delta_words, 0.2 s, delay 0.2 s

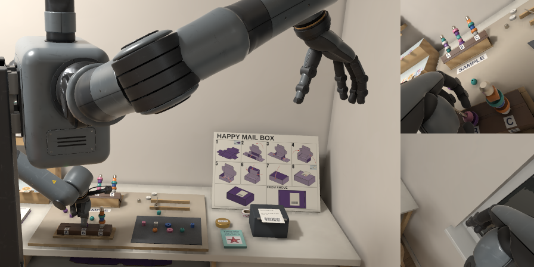R 251 176 893, 0 100 0, 92 0 40, 96, tips 17 -13 122, 29 106 123, 6 107 125, -18 107 121. L -345 731 1382, 2 100 0, 30 -1 -96, 11, tips 17 -27 108, 26 -65 110, 6 -44 70, -13 -41 62. Base. Camera 782, 1 28 96, 100 -5 0

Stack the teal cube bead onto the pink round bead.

R right 0t500500500 L right 3 up 66 away 3 tipaway 0 open 1t500500500i500498499m500500504r500500504 B500500500
